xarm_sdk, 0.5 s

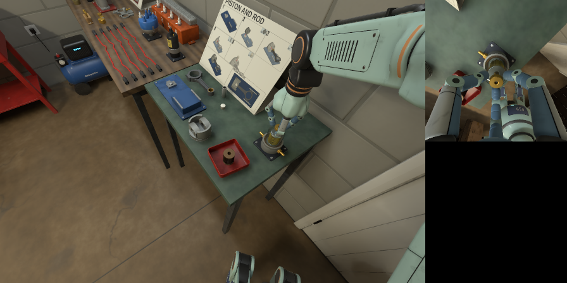R 458 158 114, 0 0 -100, -50 -87 0, 30, tips 0 -23 146, 20 12 147, -20 11 147. Base. Camera 44 233 580, 52 18 -83, 33 -94 0
arm.set_servo_cartesian([458.2, 157.7, 114.5, -179.9, 0.0, -30.0])
arm.set_gripper_position(181)
arm.move_thumb(0.0, -23.0, 146.3)
arm.move_index(20.0, 11.8, 146.6)
arm.move_middle(-20.1, 11.4, 146.9)
base.move(0.0, 0.0, 0.0)

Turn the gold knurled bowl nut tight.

arm.set_servo_cartesian([458.2, 157.7, 114.7, -179.9, 0.0, 32.6])
arm.set_gripper_position(188)
arm.move_thumb(0.0, -23.5, 146.2)
arm.move_index(19.7, 11.2, 146.5)
arm.move_middle(-20.4, 11.5, 146.9)
base.move(-0.1, 0.0, 0.0)
